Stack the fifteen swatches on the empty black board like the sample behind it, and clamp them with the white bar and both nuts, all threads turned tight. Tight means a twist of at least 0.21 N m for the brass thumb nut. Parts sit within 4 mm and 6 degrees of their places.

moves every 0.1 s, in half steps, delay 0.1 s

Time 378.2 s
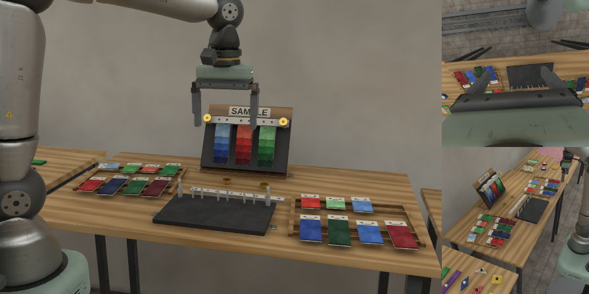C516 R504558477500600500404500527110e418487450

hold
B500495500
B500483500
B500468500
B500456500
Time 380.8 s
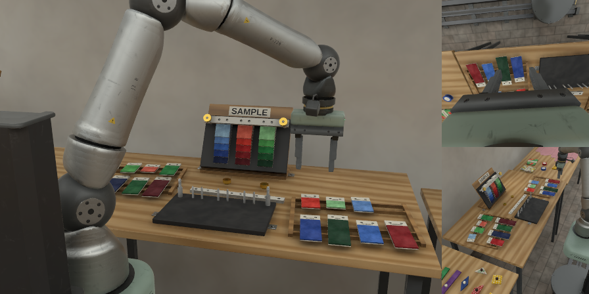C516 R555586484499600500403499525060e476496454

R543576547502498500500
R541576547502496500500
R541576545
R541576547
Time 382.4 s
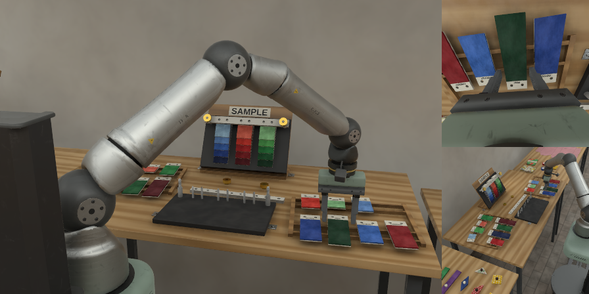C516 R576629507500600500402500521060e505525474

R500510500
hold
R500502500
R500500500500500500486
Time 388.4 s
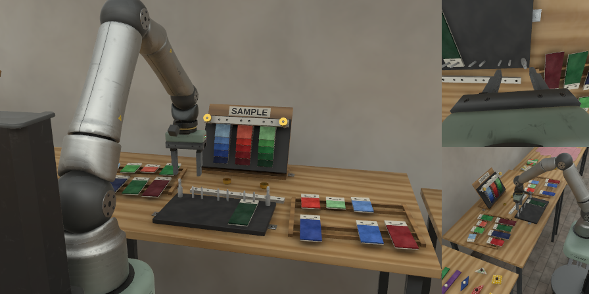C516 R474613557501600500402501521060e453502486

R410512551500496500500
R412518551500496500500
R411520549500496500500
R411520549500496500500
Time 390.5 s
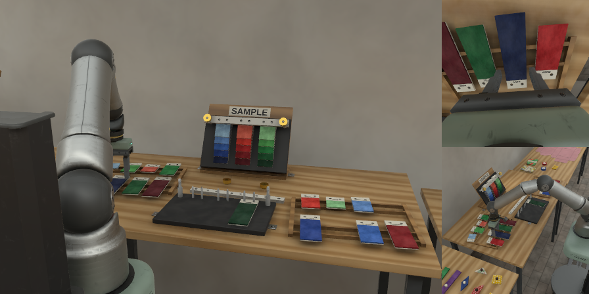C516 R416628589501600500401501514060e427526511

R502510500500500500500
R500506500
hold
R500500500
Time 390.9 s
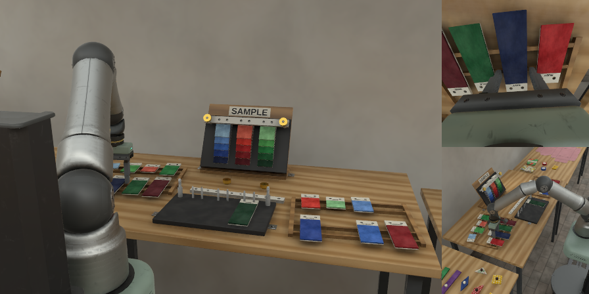C516 R416631589500600500401500513060e427527512

R500500500500500500486
hold
hold
hold
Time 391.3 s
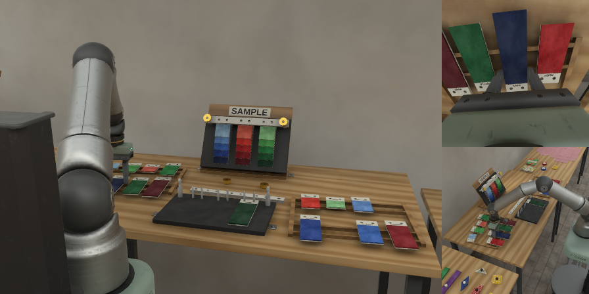C516 R416631589500600500401500513051e427527512

R500488500
R500466500
R518456487
R551460462500502500500
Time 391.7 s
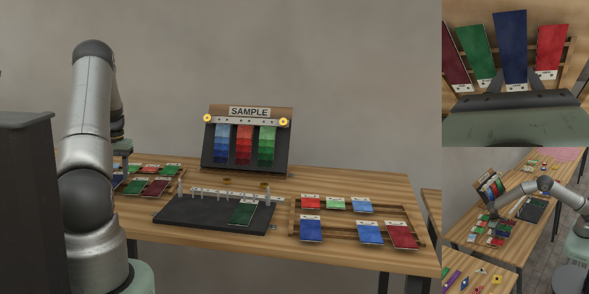C516 R416626589500600500401500513051e427525511

R576464446500504500500
R584466439500504500500
R584468439498506500500
R586468439498506500500
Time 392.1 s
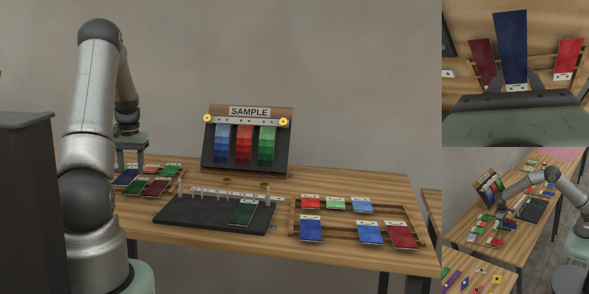C516 R433619577500600500401500516051e435514501

R588472437500506500500
R588478437500506500500
R588486437498506500500
R588492437498506500500
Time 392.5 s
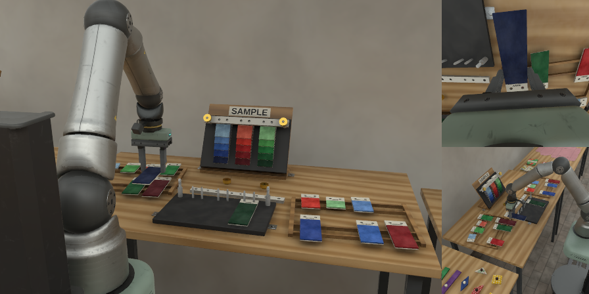C516 R452613563500600500402500520051e443504490

R588498437500506498500
R590502435500506498500
R582510441
R569522452498502500500
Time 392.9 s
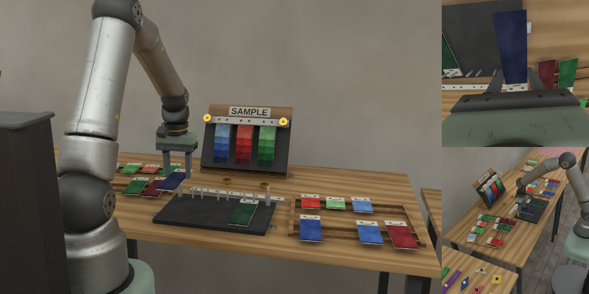C516 R472613549500600500403500525051e450499482

R547526469500502500500
R522524485500502500500
R506514496
hold
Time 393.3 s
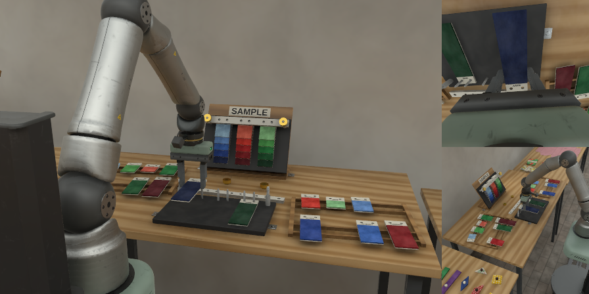C516 R481618544500600500403500526051e455499481

R500502500
hold
hold
hold
R498506498
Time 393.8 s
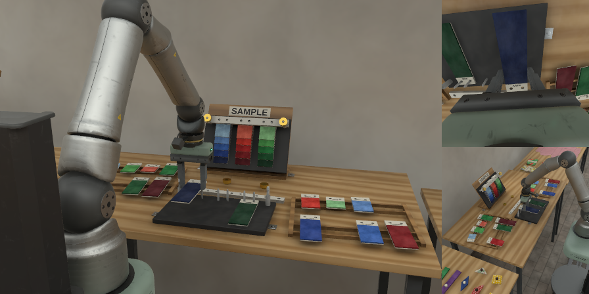C516 R481618544500600500403500526051e455500481

R498514498
R498516500
R500516500
R500524500
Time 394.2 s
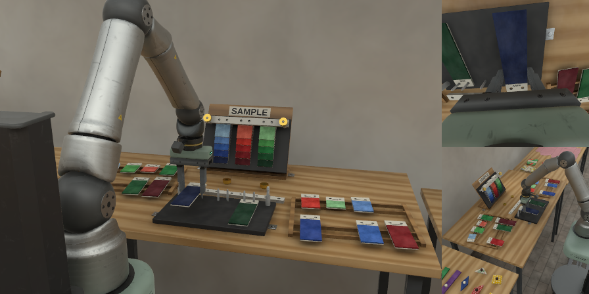C516 R481621543500600500403500526051e455500482

R500530500
R500532500
R500530500
R500522500
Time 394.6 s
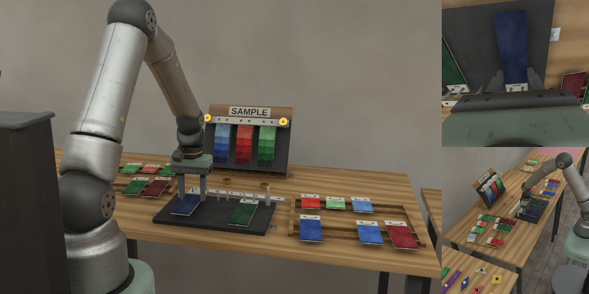C516 R481628543500600500403500526051e456503486

R500512500
hold
hold
R500500500500502500510
R500500500500502500509
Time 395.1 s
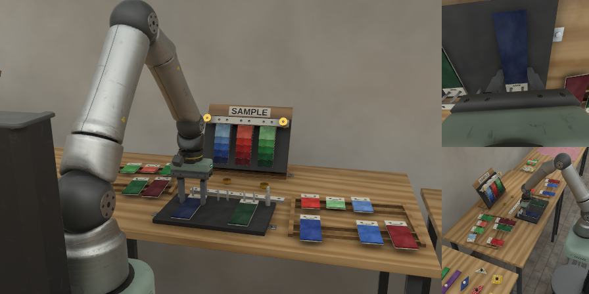C516 R481630543500600500403500526051e457504488

R500500500500500500500
hold
R500496500
R500480500
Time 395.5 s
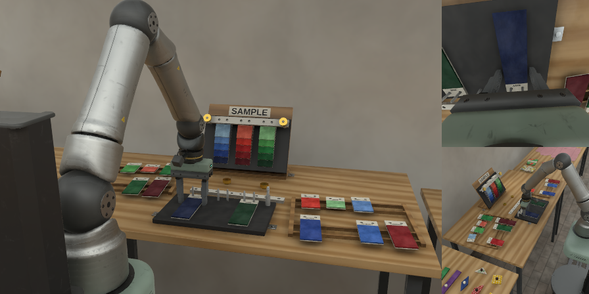C516 R481630543500600500404500526060e457504488

R498458502
R492436512500498500500
R483424527500496500500
R463442549500494500500
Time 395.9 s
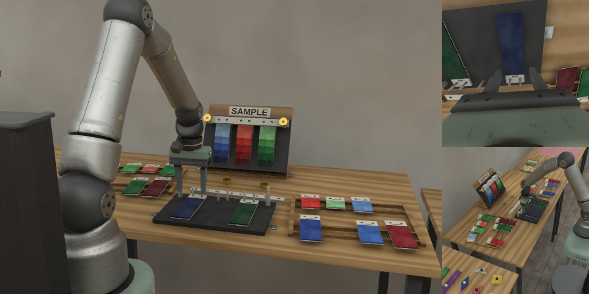C516 R479619545500600500403500525060e455501483

R450468570500494500500
R442494582500494500500
R443510584500494500500
R444524582500494500500
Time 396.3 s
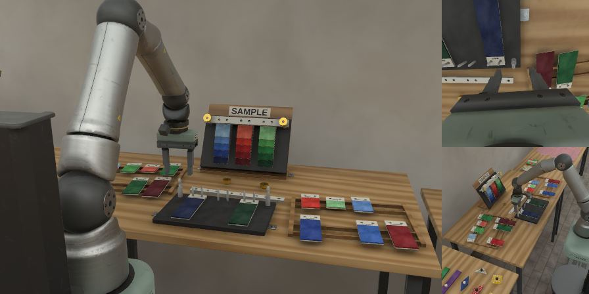C516 R468613560500600500402500521060e451502487

R444532578500492500500
R446538574500494500500
R452538570500496500500
R464530553502496500500
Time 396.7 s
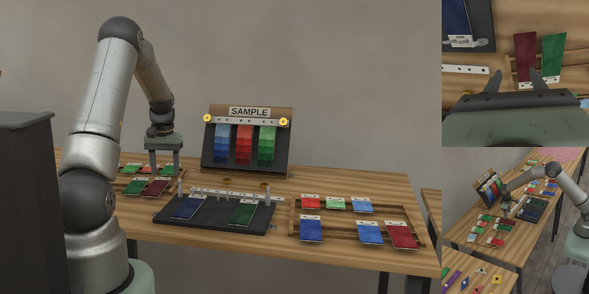C516 R456621578500600499401500516060e447513500

R475520535
R488510516
R496504506
hold
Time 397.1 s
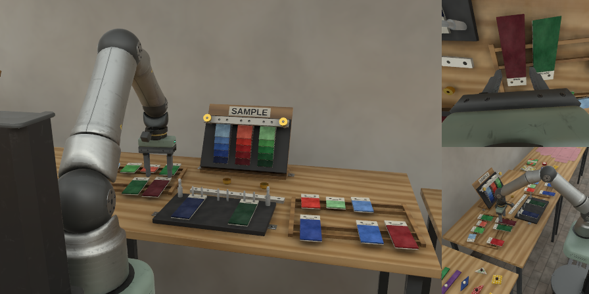C516 R451624584500600500401500515060e444519507

hold
R502516500
R502532500
R500532500
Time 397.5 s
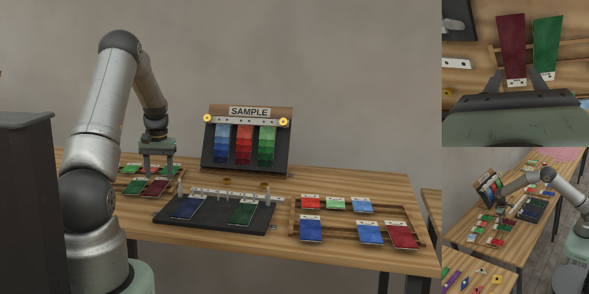C516 R451627584500600500401500515060e444520507

R500520498
R500510498
R500504500
hold
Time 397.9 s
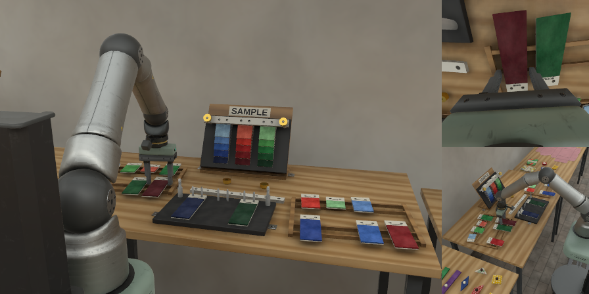C516 R451631584500600500401500515060e444522509

R500500500500500500486
hold
hold
hold
R500488500
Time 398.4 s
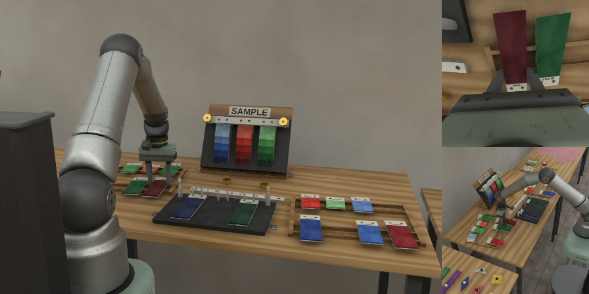C516 R451631584500600500401500515050e445522509

R500468500
R514450488
R537440463500502500500
R558440444500504502500
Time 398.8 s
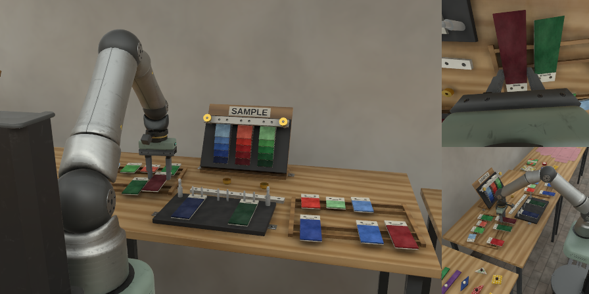C516 R452625583500600500401500515050e445519506

R566446436498504502500
R570462432498506500500
R574482428500506498500
R578500426500506500500
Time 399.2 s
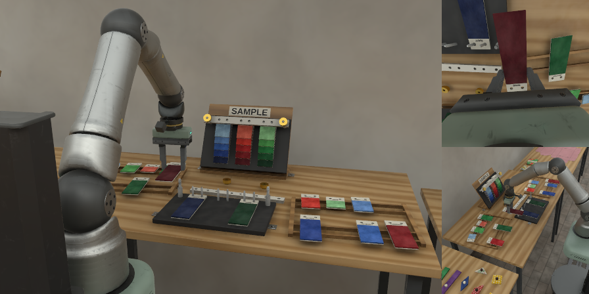C516 R467613569500600500402500519050e450508494

R578510424498506500500
R578514424498506500500
R578518426500506500500e521488473
R572518432500506500500
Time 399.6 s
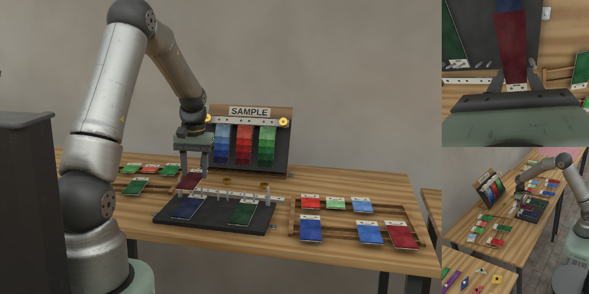C516 R484614553500600500403500523050e457502485

R560516440
R547512455
R527506473
R512504488
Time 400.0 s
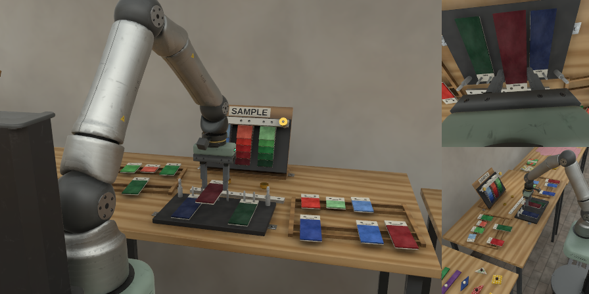C516 R498618540500600500403499526050e461501481

R506502496
R504500500500502500500
hold
hold
